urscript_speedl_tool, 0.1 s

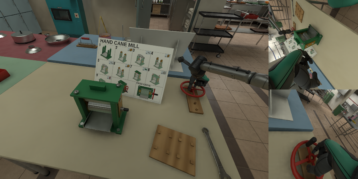R 374 460 540, -1 100 0, 83 1 56, 26, tips 15 19 124, 15 75 125, 6 43 74, -10 40 66, -21 39 60. L -412 222 218, -36 57 74, -90 -41 -13, 16, tips 17 -25 107, 17 -69 108, 7 -44 74, -10 -40 66, -21 -39 60. Base. Head -17 36. Camera 1303, 2 67 74, 100 -4 0

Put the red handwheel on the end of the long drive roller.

speedl(in_tool([0.001, 0.001, 0.010, 0.00, 0.00, 0.00]), a=5) # right
rq_move(177) # right
set_thumb([0.000, 0.000, 0.000]) # right
set_index([0.000, 0.000, 0.000]) # right
set_middle([0.000, 0.000, 0.000]) # right
set_ring([0.000, 0.000, 0.000]) # right
set_little([0.000, 0.000, 0.000]) # right
speedl(in_tool([0.000, 0.000, 0.000, 0.00, 0.00, 0.00]), a=5) # left
rq_move(211) # left
set_thumb([0.000, 0.000, 0.000]) # left
set_index([0.000, 0.000, 0.000]) # left
set_middle([0.000, 0.000, 0.000]) # left
set_ring([0.000, 0.000, 0.000]) # left
set_little([0.000, 0.000, 0.000]) # left
set_base([0.000, 0.000, 0.00])
set_head([0.00, 0.00])
